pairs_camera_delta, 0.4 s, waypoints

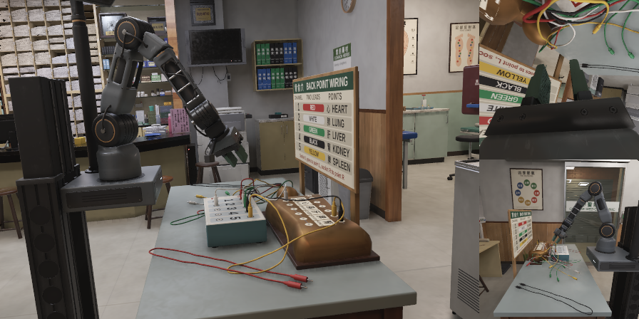R -3 -1 1211, 55 72 42, -81 32 50, 32. Base. Camera 390, -6 -98 -16

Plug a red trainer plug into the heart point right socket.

position x=+27 y=-3 z=+29 rotation rx=-17.3 ry=-25.8 rz=-5.6 | base forward=+0 left=+0 turn_left=+0.0
